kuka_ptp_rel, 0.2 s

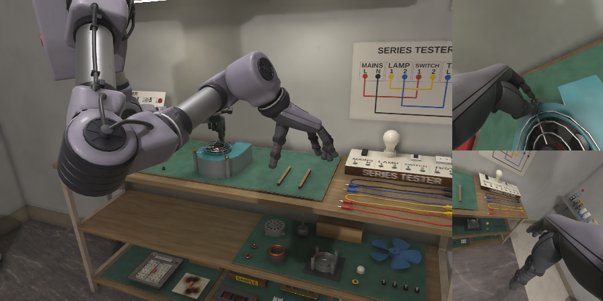R joints -24 56 140 26 -69 42, 380 -360 334, 0 0 -100, 100 0 0, 96, tips 15 -12 123, 26 105 124, 5 106 125, -16 106 122, -40 102 103. L joints 1 8 83 -27 -68 70, 445 415 112, 0 0 -100, -47 -88 0, 4, tips 21 -32 125, 21 -59 125, 5 -43 67, -11 -40 59, -27 -38 54. Torso joints 650. Base. Camera 14 -1007 667, 28 88 -38, 94 -33 -8

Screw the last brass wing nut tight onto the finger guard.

R: PTP_REL {A1 -0.06, A2 0.09, A3 0.01, A4 -0.01, A5 0.06, A6 0.08}
L: PTP_REL {A1 -0.21, A2 0.17, A3 0.28, A4 0.44, A5 0.39, A6 -1.05}
L: GRIP(0.0)
L: SET_thumb({thumb_x 0.0, thumb_y 4.0, thumb_z 1.0})
L: SET_index({index_x 1.0, index_y -3.0, index_z 1.0})
L: SET_middle({middle_x 0.0, middle_y -1.1, middle_z -0.9})
L: SET_ring({ring_x -0.1, ring_y -1.3, ring_z 0.1})
